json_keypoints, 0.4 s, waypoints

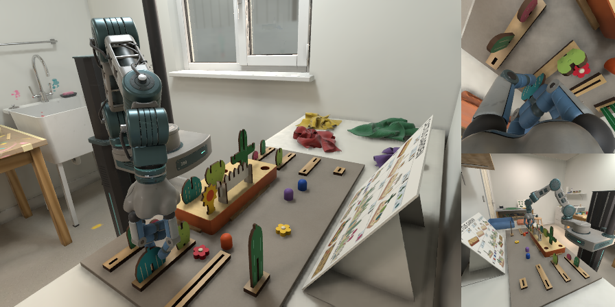R 427 -392 67, -1 -12 -99, 100 -5 -1, 17, tips 0 -18 157, -23 0 96, 0 18 158, 16 0 126. Base. Camera 839 -701 477, -51 76 -39, 84 53 -6
{"arm": {"points": [428.6, -378.2, 186.3, 408.3, -391.6, 67.3, 445.5, -393.4, 67.0], "thumb": [0.0, -18.3, 157.3], "index": [-22.5, 0.0, 95.8], "middle": [0.0, 17.9, 157.8], "ring": [16.5, 0.0, 125.5]}, "base": [0.0, 0.0, 0.000]}

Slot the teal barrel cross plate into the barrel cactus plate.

{"arm": {"points": [428.8, -378.1, 186.2, 416.7, -391.8, 67.2, 437.5, -392.9, 67.0], "thumb": [0.0, -9.3, 157.3], "index": [-23.3, 0.0, 98.7], "middle": [0.0, 9.5, 158.0], "ring": [19.9, 0.0, 121.0]}, "base": [0.0, 0.0, -0.001]}
